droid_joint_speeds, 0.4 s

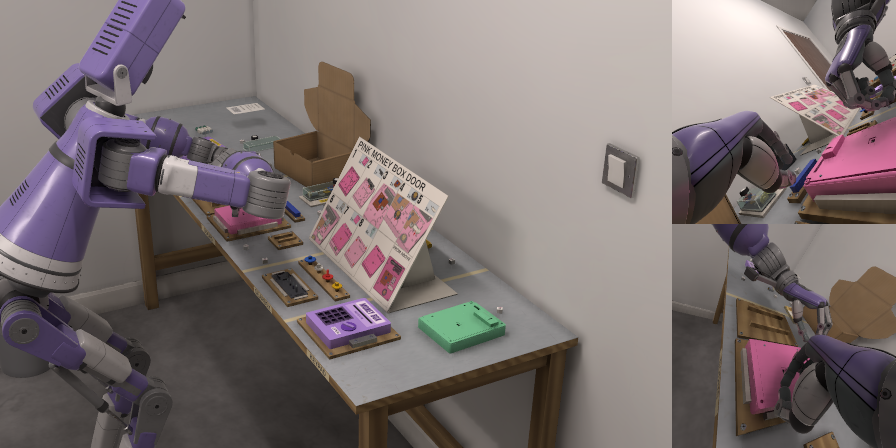R joints 107 31 -98 121 43 -53 48, 422 60 57, 4 5 -100, 57 82 6, 0, tips 18 38 106, 20 52 108, 6 44 70, -10 41 61. L joints 67 65 -62 95 0 26 61, 541 180 70, 43 -57 -70, -42 56 -71, 11, tips 15 -34 125, 21 -59 126, 4 -60 125, -12 -60 122. Torso joints 375. Base. Camera -345 -2072 1122, 40 81 -44, 90 -45 0

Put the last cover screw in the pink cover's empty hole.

[-0.14, 0.04, -0.02, 0.13, -0.24, -0.06, 0.12, 1.00, 0.000, 0.000, 0.000, 0.000, 0.000, 0.000, 0.000, 0.000, 0.000, 0.000, 0.000, 0.000, 0.00, 0.00, 0.00, 0.00, 0.00, 0.00, 0.00, 0.88, 0.000, 0.000, 0.000, 0.000, 0.000, 0.000, 0.000, 0.000, 0.000, 0.000, 0.000, 0.000, 0.000, 0.000, 0.000, 0.000]
